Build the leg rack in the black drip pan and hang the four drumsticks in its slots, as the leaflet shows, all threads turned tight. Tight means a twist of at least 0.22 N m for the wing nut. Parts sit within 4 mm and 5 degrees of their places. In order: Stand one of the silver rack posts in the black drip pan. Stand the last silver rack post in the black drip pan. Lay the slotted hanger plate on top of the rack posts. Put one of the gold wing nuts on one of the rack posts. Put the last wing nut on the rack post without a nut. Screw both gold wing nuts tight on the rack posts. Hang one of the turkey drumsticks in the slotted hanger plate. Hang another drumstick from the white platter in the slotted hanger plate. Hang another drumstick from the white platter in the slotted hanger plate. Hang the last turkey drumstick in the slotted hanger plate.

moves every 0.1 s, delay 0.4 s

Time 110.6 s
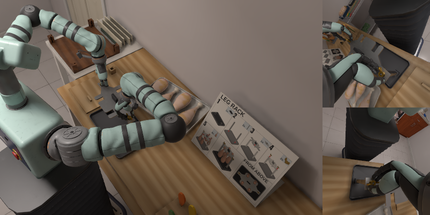C550 R462754451531594486414534538020t512523605i518555605m503556606e506691389 L428754503496594534488466593020t513477605i518444606m503445606e362685528

R501497502501550500500t502502500m501498499 L497498500501550501500e511504497
R499494500501510500500 L499494500501510500500
R497491497500469500500t502503500 L501490498501466500500i500501500
R497489497501459499500t501502499 L502486498500447499500
R497491498502465498500t499500500m500501501 L502486500499444497500t501501500
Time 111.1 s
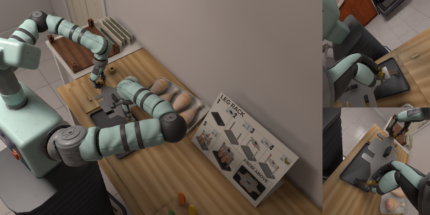C550 R462754452506594466483535592020t512523605i518555605m503556606e506685388 L427754503526594522571466562019t513477605i518445605m503445606e368689527

R498491498502469497500t499498500 L501488501499444496500e482486502
R498492497502470497500 L501491501500445497500i500499501e482484501
R498494497502471498500 L501495501500444498500e487484499
R499495497502471498500 L501498501500444499500e489483498
R500496497503470498500 L501499501500444499500
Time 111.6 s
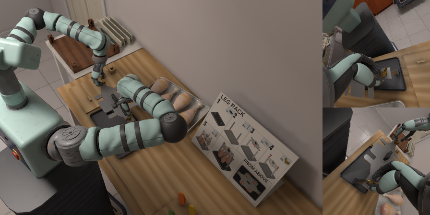C550 R462750451522594475444533575017t513525605i518555605m504554605e506686386 L428749503508594534515465593018t511476604i518445605m503445606e362682528

R500497496503469499500 L501499502500444500500
R501497496501459499500 L500498502500443500500
R502498496500449499500 L499498502500443499500e506475489
R502499497500445500500 L499499502500443499500
R502499498500443500500 L498499502499443500500
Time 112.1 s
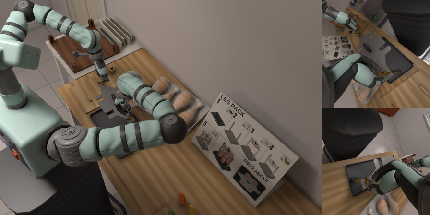C550 R462748451535594497412534535019t513523605i518555605m504555606e506688386 L428748504476594525425465557019t512476604i518444606m503445606e357672527

R503499499500443499500 L497498502499443499500
R503499499500443499500 L496499501498442498500e517479483
R503498500500443500500 L496502500498441497500e520480482
R503498501500444499500 L497506500499449497500e521487484
R502499501500445497500 L499512500499487499500
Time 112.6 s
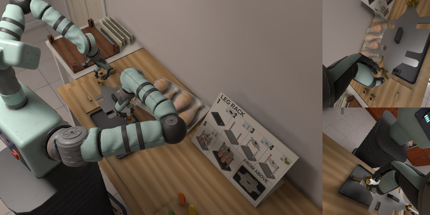C550 R463748450522594528423534446019t513523605i518555605m504555606e506693392 L427748504467594490415465461019t512476604i518444606m503445606e362659520

R501500502501446494500 L501516499500527500500
R499502504502446493500 L501511499500549500500
R498506504502453494500e499518505 L501503498500556500500
R498512500502490496500 L501499498500558499500
R498516496501529498500 L501498496499558499500i500501499
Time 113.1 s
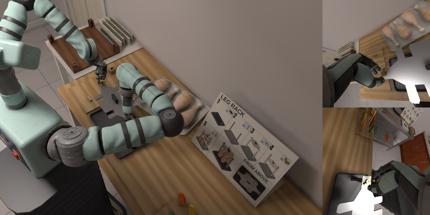C550 R465748451488593533512535407019t513523605i518555605m504555606e504695400 L427752504483594470454465418019t512476604i518444606m503445606e367657517

R498511496500549500500 L501498496499558500500
R498503497500556500500 L500499496500558500500
R497499497500558500500 L499499496500558500500
R496498497500558500500e502498493 L498499496500559500500i500502500
R495498499500558500500m499500499 L498499496500559500500
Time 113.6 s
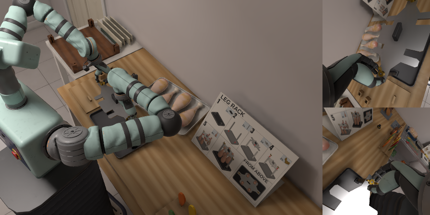C550 R464754452489594532531534411019t513523605i518555605m504555606e503699402 L427754504465594500406465501020t513477604i518444606m503445606e360670525

R496499499501558500500t501501500m499499499 L497499497500558500500t499499501
R496499500501557500500 L497498497500558500500e512515500
R496498501500557501500t501502499 L496498497500558500500
R497498502500558501500 L496499498500558500500t499498500
R498499503500558500500 L496499500500558500500t499497499e514507497
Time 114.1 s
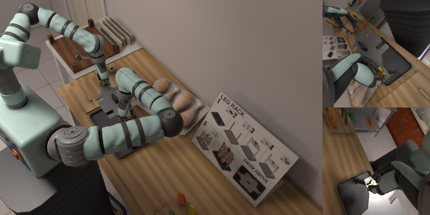C550 R463754451527594522428535440021t512522605i518555605m503556605e505696397 L428755503488594532468466588020t513478605i518445605m503445606e361683528

R498499503500558500500m500498499 L496499500501558500500e512505497
R498498502501558500500t501502500 L497498500501550500500t498497499e511504497
R499498502501557500500 L499495500501509500500
R500498502500558500500t502502500 L501491499501466500500t498498499
R500498502500558500500t502502500m500497499 L501487499499448498500
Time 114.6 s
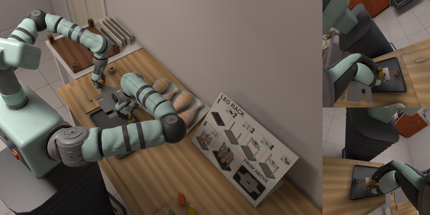C550 R463754451533594489410535528020t512523604i518555605m503556605e506692390 L427754503521594527557466575020t513477605i518445605m503445606e367688527

R500498502501550500500 L501485500498445495500t500501500i500499500
R499494500501509500500m501497499 L501488500499446493500t501502500i500499500
R497490498500468500500m501497499 L501492500500446493500e480485501
R497490497500459499500t500501500 L501495501500445496500e485483499
R498491497501465498500t499499500m500501501 L502497501500444498500e491481497
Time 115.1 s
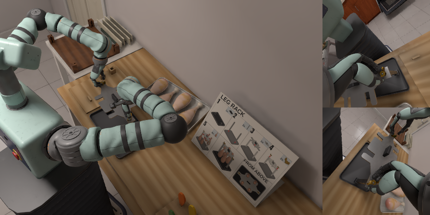C550 R462754452504594466490534593020t513523604i518555605m503556605e506686387 L428750503513594533525465590017t512475604i518446605m503445606e363684528

R499491497502469498500 L502499501500443499500
R499492497502471498500 L501499501499443500500
R499494497502471498500 L500498502499444500500
R499495497503471498500 L499498502500444500500
R499496497503471498500 L499499501500443500500
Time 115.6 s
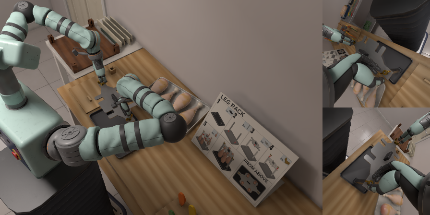C550 R462750451523594475443534575018t513524604i518555605m504554605e506686386 L428748504486593533439465571019t512477604i518445605m503445606e356674527

R500497496502469498500 L499498502500444499500e516476485
R501498496501459499500 L498498501499454499500
R501498497501448500500 L498498501498465498500
R501498498500444500500 L498498501498470498500
R502499498500444499500 L497499501498471498500
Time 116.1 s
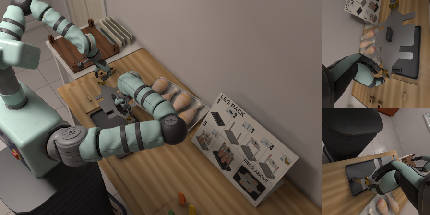C550 R462748451535594496413534535019t513524604i518555605m504555605e506688386 L427748504464593503408465480019t512477604i518445605m503445606e362661521

R503499499500443500500 L497501501498470498500
R503499499500443500500 L497502500498470497500
R503498500500444499500 L497503499498471497500
R503498501500444499500 L497503499499473497500
R501499502500444497500 L498501499500483498500
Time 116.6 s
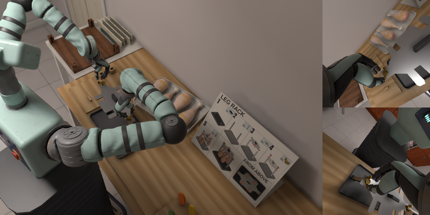C550 R464748450522593528423534446019t513524604i518555605m504555605e506693392 L427748504474594478438466429019t512477604i518445605m503445606e365656517

R501500502501446494500
R500502502502446493500
R499505502503450494500
R499504501502469496500
hold
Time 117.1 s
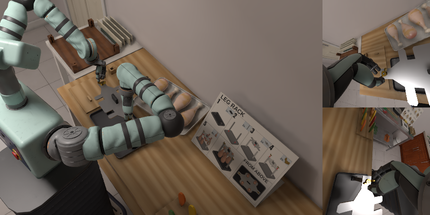C550 R464748451487593533512535407019t513524604i518555605m504555605e504695400 L427750504490594468473466410019t512477604i518445605m503445606e368654514

hold
hold
R499508498500525500500 L501508500499520500500
R498516497500549500500 L502516499499541500500
R497511498500552500500 L502512499500552500500
